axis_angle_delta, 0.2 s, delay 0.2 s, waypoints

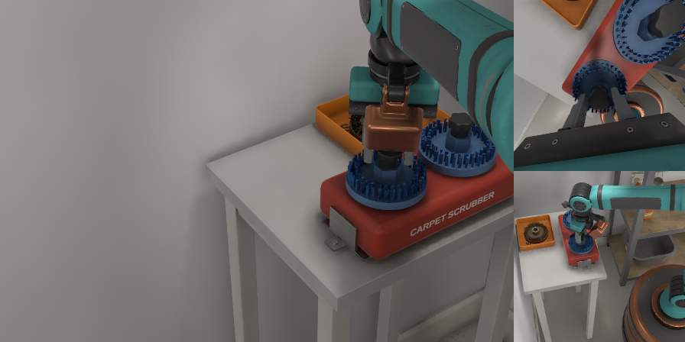R 551 -189 125, 0 0 -100, -61 -80 0, 43. Camera -140 375 753, 71 -37 -60, -49 -87 -3

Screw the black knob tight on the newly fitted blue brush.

position: 0.0 0.0 0.0; rotation: 0.00 0.00 -1.00 39.5; gripper: 2.4
